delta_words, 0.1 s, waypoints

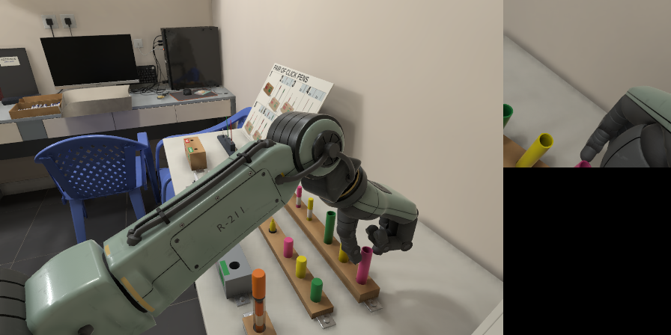R 184 358 392, 7 100 2, 94 -8 32, 12, tips 20 35 149, 21 78 150, 8 53 90, -13 48 80. Camera 450, -1 45 89, 100 2 0

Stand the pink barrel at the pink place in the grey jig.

R down 5 tipaway 0 close 6t500504500i501494500m500499500r501500500
